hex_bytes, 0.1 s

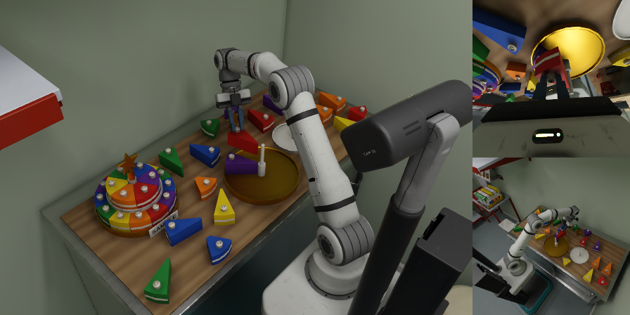R 4 879 1098, 15 86 -49, 96 0 28, 18. Base. Camera 1941, 0 68 73, 100 0 0

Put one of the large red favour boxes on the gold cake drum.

8147FF81F800800800DDB800800800
